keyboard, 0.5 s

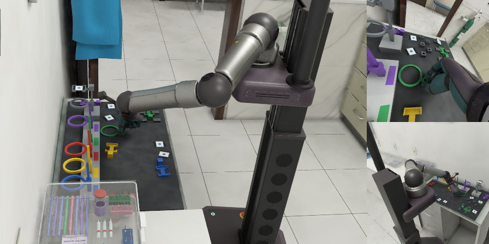R -139 983 1455, -23 97 7, 30 0 95, 6, tips 15 31 125, 16 60 126, 6 44 74, -10 40 66, -22 39 59. Base. Camera 1812, 5 54 84, 100 -9 0

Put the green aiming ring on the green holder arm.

> f3 x6 thumb 1 11 -4 index 2 -12 -5 middle 0 0 -4 ring 0 0 -4 little 1 0 -4
